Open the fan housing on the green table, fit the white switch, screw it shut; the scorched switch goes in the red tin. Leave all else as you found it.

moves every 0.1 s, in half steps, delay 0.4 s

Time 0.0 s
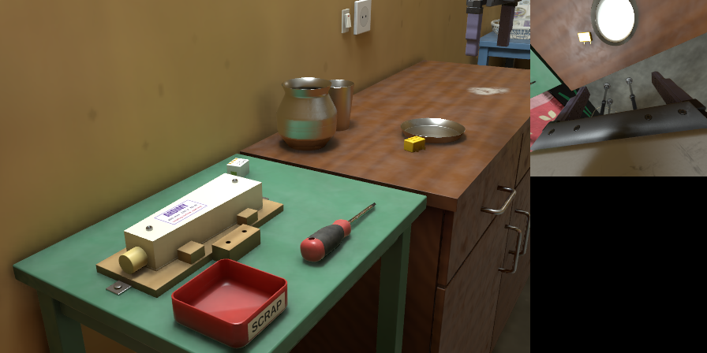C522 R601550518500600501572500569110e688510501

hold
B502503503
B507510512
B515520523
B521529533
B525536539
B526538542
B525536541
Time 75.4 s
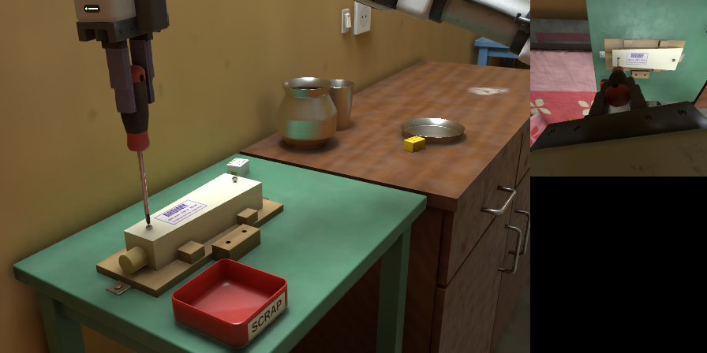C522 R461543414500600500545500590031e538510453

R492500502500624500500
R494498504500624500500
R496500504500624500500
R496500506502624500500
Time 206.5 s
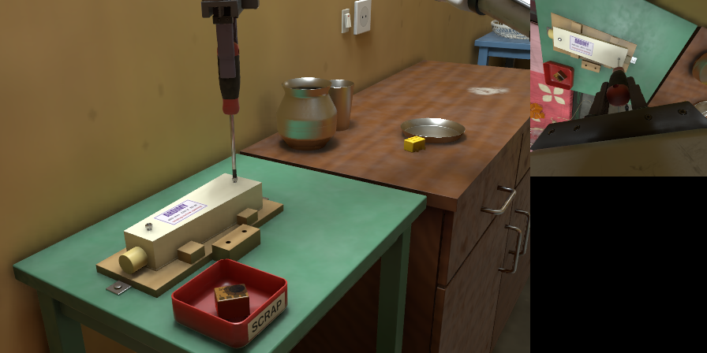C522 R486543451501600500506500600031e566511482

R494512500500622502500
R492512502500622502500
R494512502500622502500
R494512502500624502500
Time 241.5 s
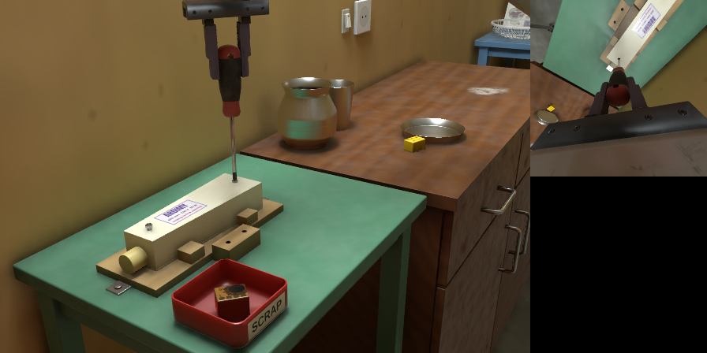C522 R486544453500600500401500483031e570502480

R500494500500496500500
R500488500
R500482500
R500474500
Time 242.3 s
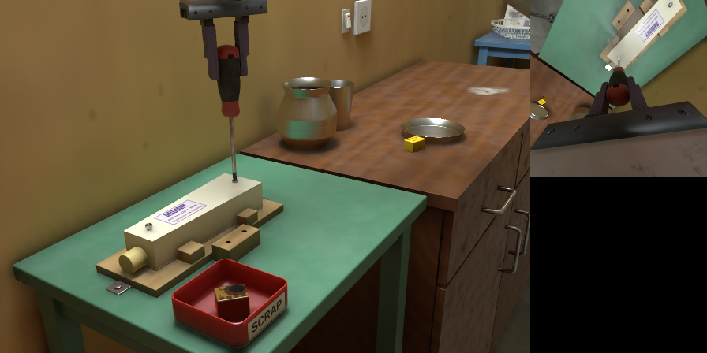C522 R485544453501600499407501462031e570502480

R494504494500478500500
R489496483500452500500
R483492473500418500500
R480496469500396500500
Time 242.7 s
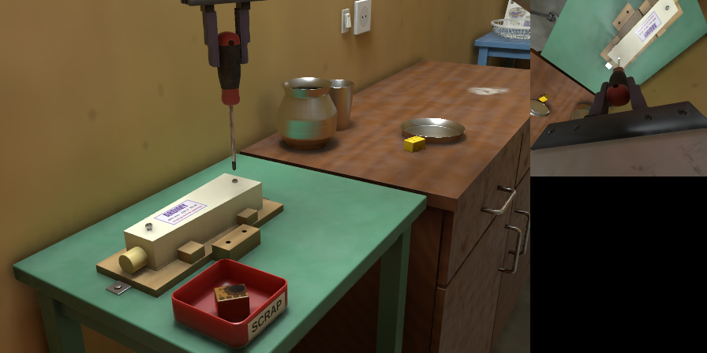C522 R486540453500600500408500461031e570500479

R478500465498382500500
R478500463500378500500
R476500461500378500500
R476500461500378500500
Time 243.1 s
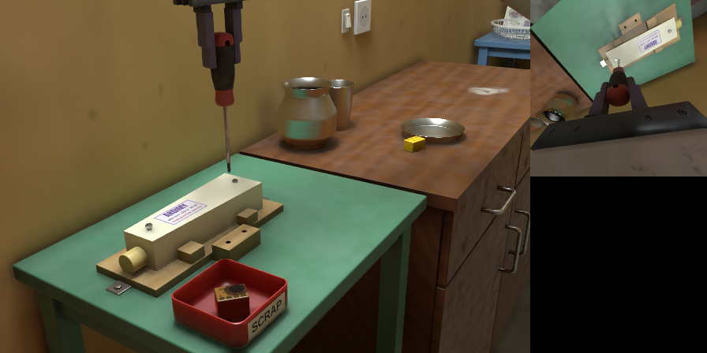C522 R482539448500600500438500421031e565503478

R476500461498378500500
R476500463498376500500
R476500463500376502500
R476500463500378502500e477496475
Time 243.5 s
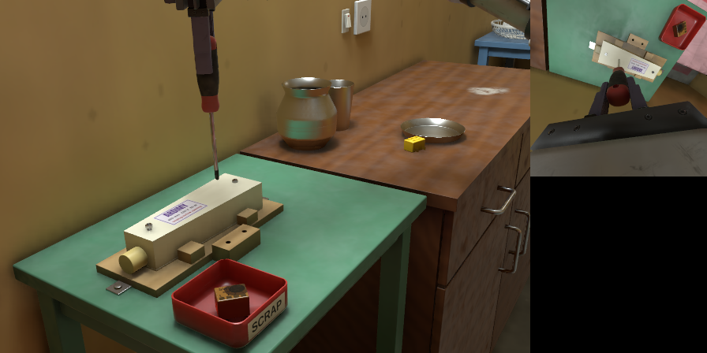C522 R478539441500600500508500400031e559507475

R478500461500378500500e476494471
R476498461500378500500e470502468
R476500461500378500500
R476500463500378500500
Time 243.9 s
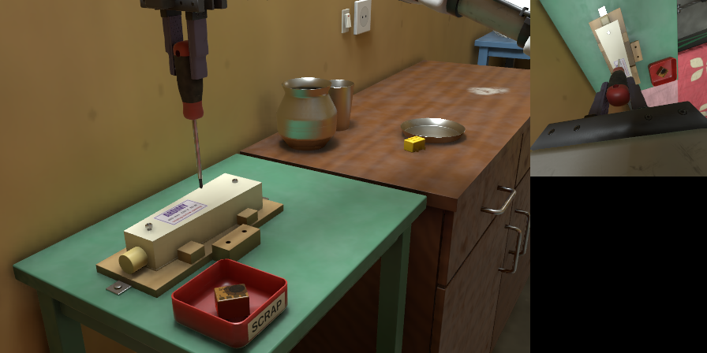C522 R473539433500600500587500450031e550510469

R478502463500376500500e478494469
R476500463500376500500e480488467
R476500463500378500500
R476500463500380500500
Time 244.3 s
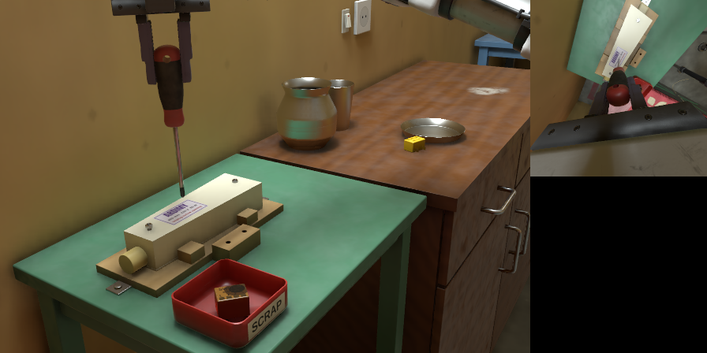C522 R468539425500600500594500533031e544511463

R480502469500396500500
R485500475500418500500
R491500485500454500500
R496498494500482500500
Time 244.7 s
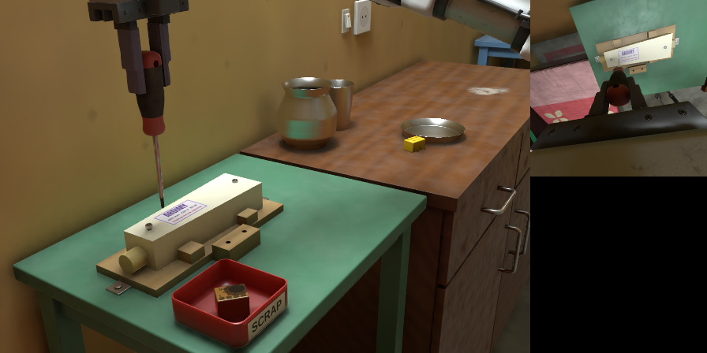C522 R463539417500600500537500593031e539511456

hold
hold
R500500500
R500504500
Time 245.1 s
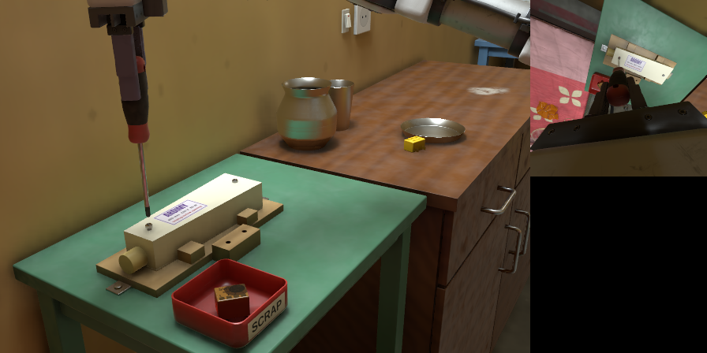C522 R461540414500600500500500600031e537512452

R500510502
R500512502
R500512502
R500512500
R500512500
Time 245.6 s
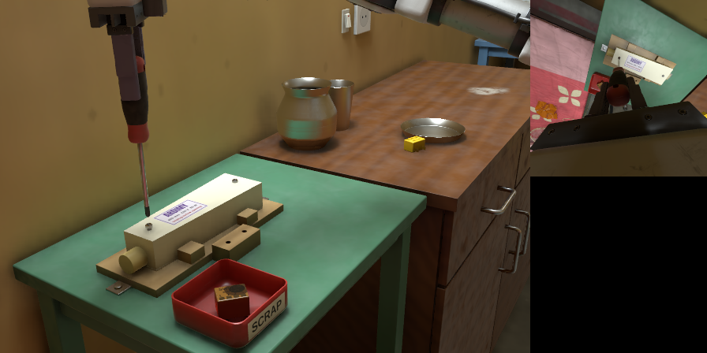C522 R461540414500600500500500600031e537512453

R500512500
R500512500
R500500500
hold
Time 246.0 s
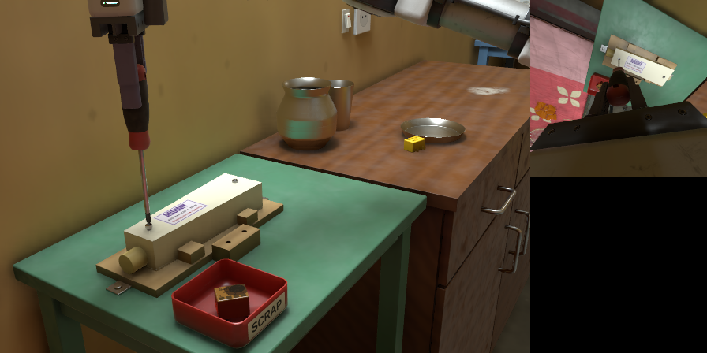C522 R461543414500600500500500600031e537513454

hold
hold
hold
hold
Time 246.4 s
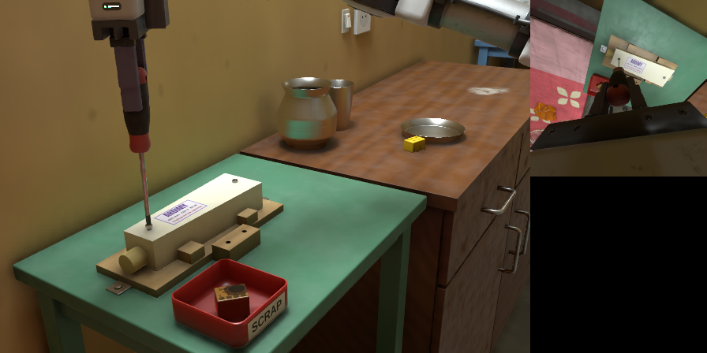C522 R461543414500600500500500600031e537513454

R502506498
R504512496500508500500
R502514496498546500500
R498514496498590498500
R496514496496614496500
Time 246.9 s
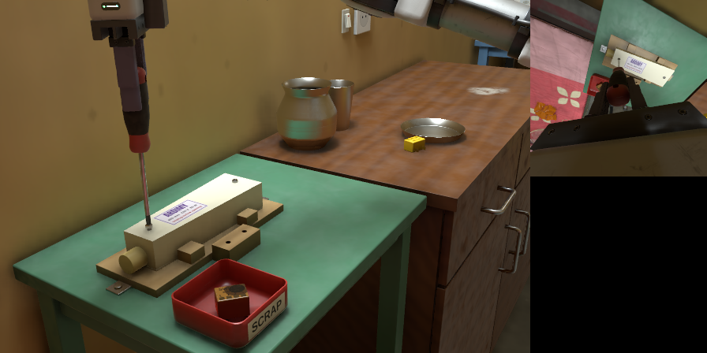C522 R461543414500600500500500600031e537513454

R496514496496620498500
R496514498496620498500
R494514498496622498500
R494514500496622498500
